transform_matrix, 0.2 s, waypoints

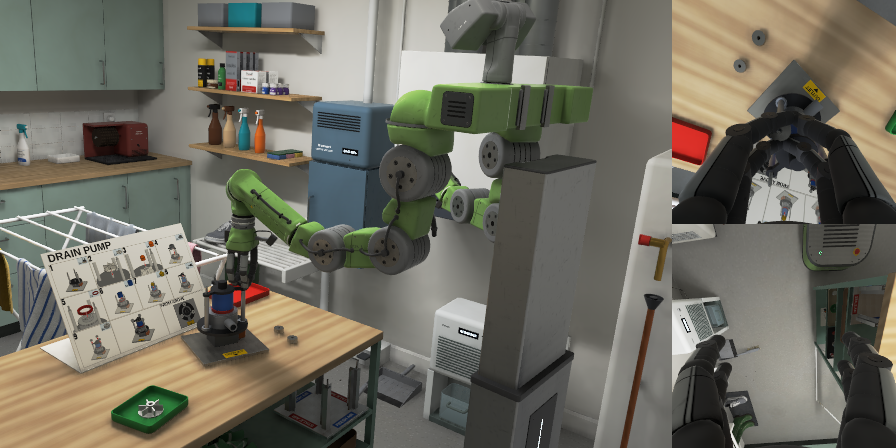R 463 -392 211, 0 0 -100, 0 100 0, 126, tips 18 -74 147, 18 74 147, -18 74 147, -18 -74 147. L 561 250 181, 0 0 -100, -47 88 0, 0, tips 16 12 150, 18 4 142, -18 -6 147, -18 5 146. Base. Camera -617 1206 759, 64 -72 -26, -73 -68 5
right matrix: -1.000 0.001 0.000 0.463 0.001 1.000 0.000 -0.392 0.000 0.000 -1.000 0.211; gripper: 0.126; thumb: 0.018 -0.074 0.147; index: 0.018 0.074 0.147; middle: -0.018 0.074 0.147; ring: -0.018 -0.074 0.147
left matrix: -0.882 -0.471 0.001 0.561 -0.471 0.882 0.004 0.250 -0.003 0.003 -1.000 0.181; gripper: 0.000; thumb: 0.016 0.012 0.150; index: 0.018 0.004 0.142; middle: -0.018 -0.006 0.147; ring: -0.018 0.005 0.146
base: 0.000 0.000 0.000

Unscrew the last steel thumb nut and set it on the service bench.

right matrix: -1.000 0.000 -0.002 0.464 0.000 1.000 0.001 -0.393 0.002 0.001 -1.000 0.210
left matrix: -0.563 -0.826 -0.003 0.563 -0.826 0.563 0.000 0.246 0.002 0.003 -1.000 0.177; thumb: 0.019 0.002 0.146; index: 0.018 -0.001 0.144; middle: -0.018 -0.003 0.145; ring: -0.018 0.004 0.145
